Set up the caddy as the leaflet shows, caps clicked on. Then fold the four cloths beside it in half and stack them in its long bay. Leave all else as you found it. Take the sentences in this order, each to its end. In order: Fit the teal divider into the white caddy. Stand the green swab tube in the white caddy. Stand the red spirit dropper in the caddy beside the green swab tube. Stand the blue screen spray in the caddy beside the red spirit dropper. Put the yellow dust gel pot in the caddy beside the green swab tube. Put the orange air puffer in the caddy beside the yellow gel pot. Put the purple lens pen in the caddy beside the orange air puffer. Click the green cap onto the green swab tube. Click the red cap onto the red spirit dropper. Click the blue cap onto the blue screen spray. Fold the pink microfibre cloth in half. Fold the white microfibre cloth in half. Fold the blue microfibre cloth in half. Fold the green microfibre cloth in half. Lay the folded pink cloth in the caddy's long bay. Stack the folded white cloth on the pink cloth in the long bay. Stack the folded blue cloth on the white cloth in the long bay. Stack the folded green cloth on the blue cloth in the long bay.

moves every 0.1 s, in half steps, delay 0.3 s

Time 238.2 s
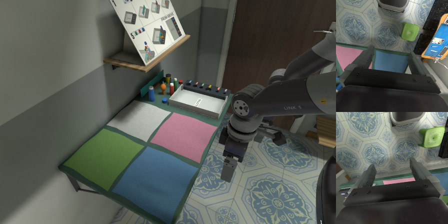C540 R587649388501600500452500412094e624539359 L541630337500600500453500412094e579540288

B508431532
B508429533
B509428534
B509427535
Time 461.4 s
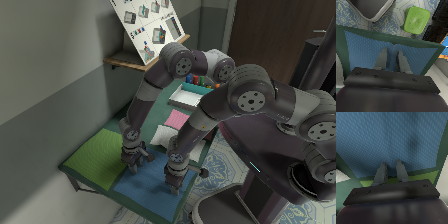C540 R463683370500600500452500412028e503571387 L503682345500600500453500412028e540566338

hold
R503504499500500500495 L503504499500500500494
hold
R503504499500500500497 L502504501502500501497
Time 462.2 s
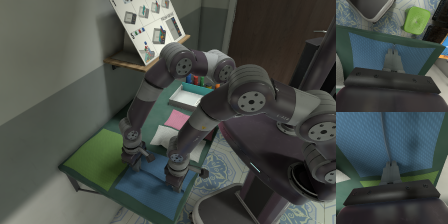C540 R463683369500600501452500412003e503571386 L503682345500600500453500412002e540566338

hold
hold
hold
hold
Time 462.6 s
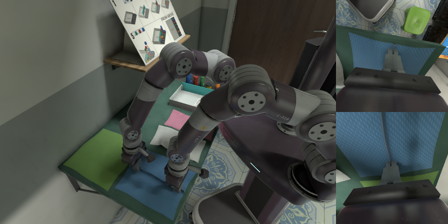C540 R463683369499600501452500412002e503571386 L503682345500600500453500412002e540566338

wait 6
L502502501
hold
hold
R503494499 L502494501
R504484499 L502484501
R505472498498500499500 L500472500
R505464498 L502464501
R505462498501500498500 L502460501
R504458495 L500458500
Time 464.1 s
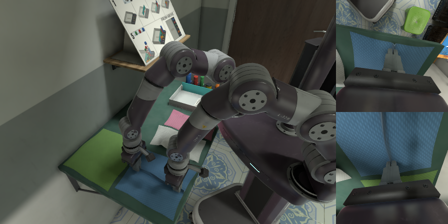C540 R463681369500600500452500412002e504570387 L502680345500600500453500412002e541565338

R500454494 L499456497
R500450494 L499450496
R500448494 L499448496
R498446493 L499448496
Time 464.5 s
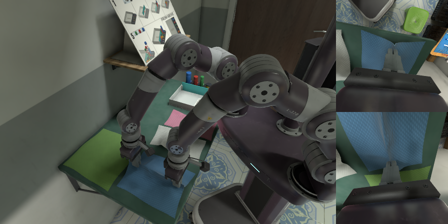C540 R463671368500600500452500412002e508563388 L502670345500600500453500412002e545559337

R498448493 L498448495
R499452491 L498452495
R498456493 L499456496
R498460493 L499460496
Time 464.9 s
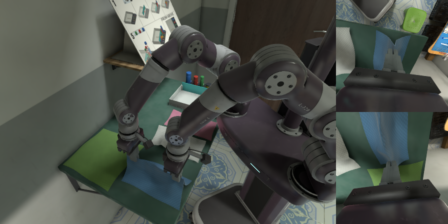C540 R463661367500600500452501412002e511559389 L502660344500600500452500412002e549554336

R499468496 L501468496
R501476496 L501478498
L501488498
hold
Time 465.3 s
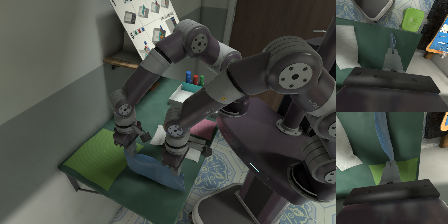C540 R462653366500600500452501412002e513556390 L501651343500600500453500412002e554550335

R503504503498500499500 L503504503
R506510506 L506510508
R507514511 L509514511
R508518513499500502500 L511518512499500502500
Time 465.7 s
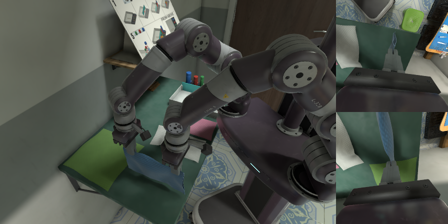C540 R462651365501600500452501412002e514555390 L501649343500600500453500412002e555549334

R509520516497500503500 L510520514
R512522519 L513522517497500501500
R514522522497500501500 L514524522497500503500
R517524525 L517524525
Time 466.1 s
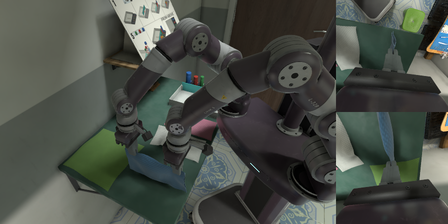C540 R463655368500600499452499412002e514555391 L502653345500600500453499412002e554550335

R517522525499500502500 L517522525497500501500
R515520524499500504500 L517522525
R515520524497500501500 L516522522497500501500
R515522524497500501500 L516520522
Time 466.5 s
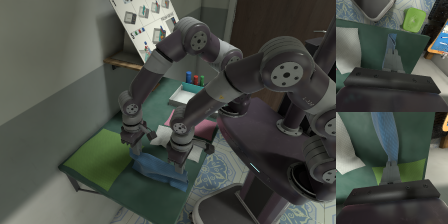C540 R466660373500600497452497412002e514555393 L505658350498600498453497412002e553551339

R515522524 L516520522499500502500
R515522524 L515522524
R517522525 L517524525499500502500
R517524525499500502500 L517524525
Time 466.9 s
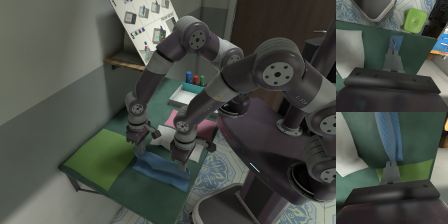C540 R469665379498600495452495412002e513555396 L508664356498600496453495412002e552554344

R516526527 L519526526
R516526527 L518526527
R519524526498500499500 L516524527499500502500
R515520524 L516522522
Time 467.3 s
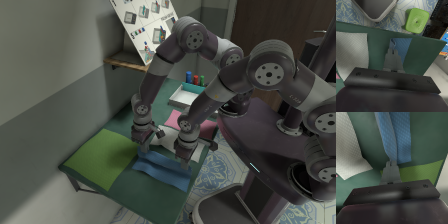C540 R471670384498600495453494412002e513556398 L511669361497600495453494412002e552556347

R514518522499500502500 L516520520497500501500
R514518520499500502500 L514518520
R514516520 L512516519
R512514519499500502500 L513514517
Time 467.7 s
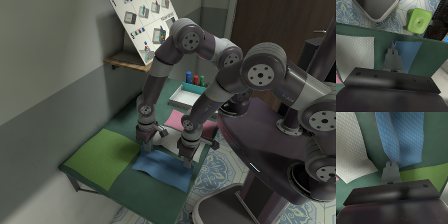C540 R474676389498600494453493412002e511558400 L514674366496600494453493412002e551559352

R509510516 L510510514499500502500
R509508510 L509508511
R505504504
hold
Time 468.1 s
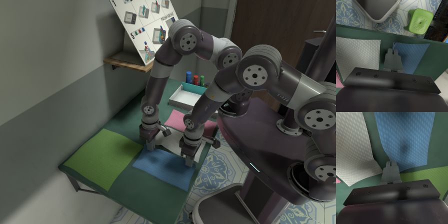C540 R477679393497600493453492412002e510559403 L516678371496600493453492412002e551562355

R502498501
L503500499
hold
R503498499498500499528 L503498499498500499528
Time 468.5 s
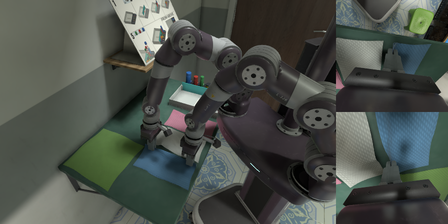C540 R477680394497600493453492412002e509560404 L517679372495600493453492412002e551563357

hold
hold
hold
hold
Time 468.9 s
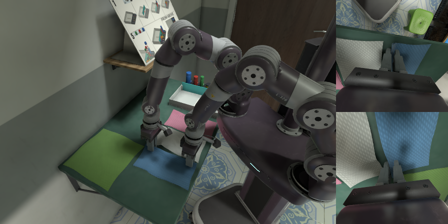C540 R477680395497600492453492412030e509560404 L517679372496600492453491412030e551563357

R502496501 L502496501
R504492501 L504494501
R504490501 L503492503
R505488504 L505490504
R505488504 L505488504
R505488504 L505486504
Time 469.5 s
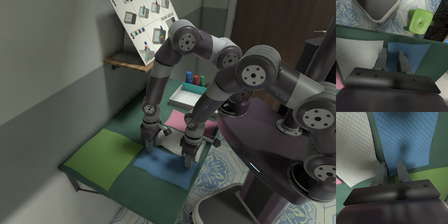C540 R478680395497600492453492412030e510559404 L517678372496600492453491412030e551562357

R503488503 L505488504
R504492501
L502496501
R503498499
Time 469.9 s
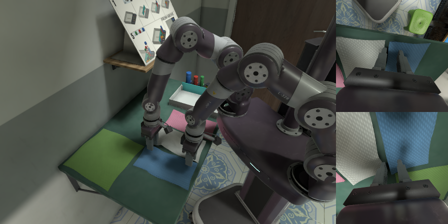C540 R478678396497600492453492412030e511558405 L517676373496600492453491412030e552561357

L503498499
hold
hold
hold
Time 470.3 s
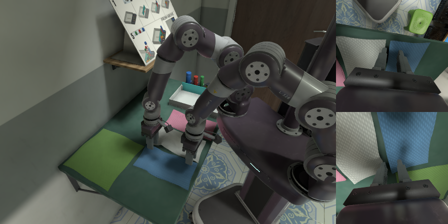C540 R478677396497600492453492412030e511557405 L517675373496600492453491412030e553561357

hold
R503498499
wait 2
R500484500501500503520 L498486499502500501520
R494472500503500503500 L493474502
R487470500503500503500 L487470502504500501500
R477474500503500503500 L477474500503502503500
R455478501506500506500 L456478499504502506500
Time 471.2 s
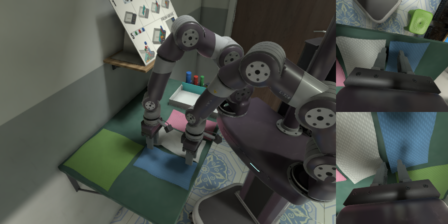C540 R478676396496600492453492412032e512556405 L517674373496600493453492412048e553560357

R436482501509500510500 L439482498506500506500
R430486501511500512500 L433488498507500509500
R432490502510502514500 L433492498509500510500
R432490502510502514500 L435492499509500510500
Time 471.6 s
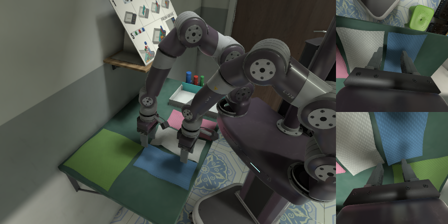C540 R470670396492600496453493412050e512555404 L509668374493600496452493412050e552559354

R432492502511500512500 L436494497507500509500
R432492500510500514500 L436494497507500511500
R432490500510500514500 L435492499509500511500
R432490500510500514500 L435492499509502510500
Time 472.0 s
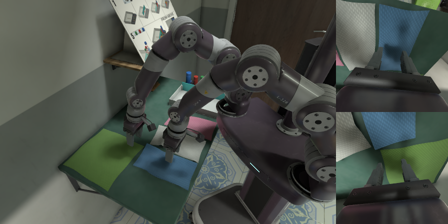C540 R457669397485599503453495412050e509558403 L496667373488599501453496412050e548561352

R434490502510502514500 L435492499507502509500
R432490502510502514500 L435494499507500509500
R432492502511500512500 L436494497509500510500
R434494500511500512500 L437496499509500510500
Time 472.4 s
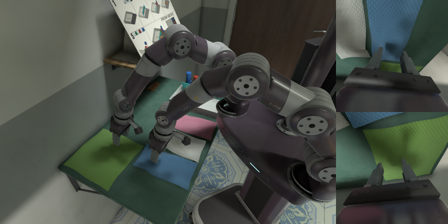C540 R442667397476597510453497412050e505563401 L482666373481598507453497412050e542565349

R435498503510500514500 L438500502507500511500
R439506506510500514500 L441508505507500511500
R442516509508500513500 L444518508506500508500
R445526511505500510500 L445526511504500508500
